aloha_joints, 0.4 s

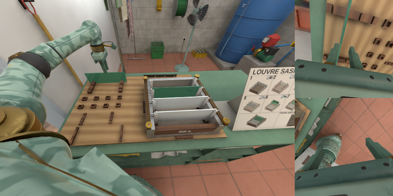R joints 161 72 -121 117 164 -133 93, 401 -363 1058, -1 -1 -100, -1 -100 1, 110. L joints 87 70 -63 71 123 -121 -15, 522 557 888, 0 -1 -100, -82 -57 1, 28. Torso joints 213. Base. Head 32 49. Camera 190 41 1243, 56 34 -75, 52 -85 0
[1.513, 1.218, -1.107, 1.236, 2.147, -2.112, -0.254, 0.25, 2.815, 1.263, -2.107, 2.038, 2.869, -2.323, 1.617, 1.00, 0.213, 0.000, 0.000, 0.000, 0.550, 0.851]

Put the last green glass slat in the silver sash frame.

[1.505, 1.222, -1.093, 1.178, 2.122, -2.102, -0.324, 0.25, 2.815, 1.263, -2.107, 2.038, 2.869, -2.323, 1.617, 1.00, 0.213, 0.000, 0.000, 0.000, 0.549, 0.851]
